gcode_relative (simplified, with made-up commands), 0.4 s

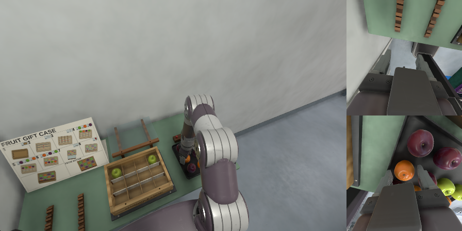R 412 -286 40, 0 0 -100, 58 -81 0, 69. L 244 407 169, 0 0 -100, 0 -100 0, 70. Base. Camera 16 -32 884, 63 -28 -72, -40 -92 0

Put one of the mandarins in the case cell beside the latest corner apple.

T1 G91 G1 X-0.1 Y-0.3 Z0.0 A0.0 B0.0 C0.0 S48.1
